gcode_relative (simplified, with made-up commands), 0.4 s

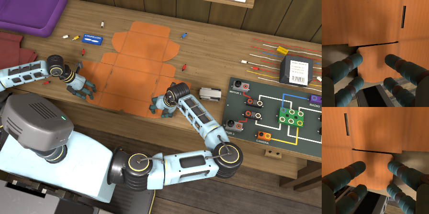R 401 -197 28, 0 37 -93, 0 -93 -37, 28, tips 19 -20 131, 19 24 132, -19 24 132, -19 -20 131. L 399 136 28, 0 -37 -93, 1 -93 37, 28, tips 19 20 131, 19 -24 132, -19 -24 132, -19 20 131. Base. Camera -65 -378 1181, 38 14 -91, 26 -96 -4

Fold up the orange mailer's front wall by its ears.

T1 G91 G1 X-0.6 Y5.6 Z28.6 A11.4 B0.4 C0.0 S14.3
T1 M100 (index) 0.0 -3.0 -0.5
T1 M100 (middle) 0.0 -3.6 -1.1
T2 G91 G1 X-0.3 Y-5.9 Z28.4 A-11.6 B-0.4 C0.1 S13.5
T2 M100 (index) 0.0 2.7 -0.3
T2 M100 (middle) 0.0 3.8 0.0
